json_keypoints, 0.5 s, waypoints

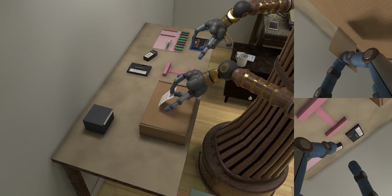R 401 -239 1036, 63 -11 -77, 75 -14 64, 40, tips 0 -30 179, 146 0 157, 0 30 179, -146 0 157. L 569 101 988, 72 -24 -65, -62 20 -76, 0, tips 0 9 176, 125 1 173, 0 -4 176, -116 0 177. Base. Camera 692 925 1776, 0 -71 -71, -100 1 -1
{"right": {"points": [325.1, -225.2, 1128.2, 378.5, -234.5, 1017.0, 423.7, -242.8, 1055.6], "thumb": [0.0, -29.9, 178.8], "index": [145.9, 0.0, 157.4], "middle": [0.0, 29.7, 178.9], "ring": [-145.8, 0.1, 157.4]}, "left": {"points": [481.6, 129.5, 1065.3, 562.4, 103.3, 980.0, 574.7, 99.2, 995.2], "thumb": [0.0, 9.4, 176.4], "index": [125.0, 0.6, 173.4], "middle": [0.0, -3.8, 176.2], "ring": [-115.9, 0.0, 177.0]}, "base": [0.0, 0.0, 0.000]}

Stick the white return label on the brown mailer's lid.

{"right": {"points": [325.4, -225.1, 1128.3, 378.7, -234.4, 1017.1, 423.9, -242.7, 1055.6], "thumb": [0.0, -29.7, 179.3], "index": [146.0, -0.5, 158.0], "middle": [0.0, 30.0, 179.0], "ring": [-146.0, 0.1, 157.2]}, "left": {"points": [453.2, 124.0, 1062.4, 534.0, 97.5, 977.2, 546.3, 93.4, 992.4], "thumb": [0.0, -13.4, 159.5], "index": [125.1, 0.7, 173.4], "middle": [0.1, 30.8, 146.3], "ring": [-116.4, 0.0, 176.3]}, "base": [0.1, 0.1, 0.000]}
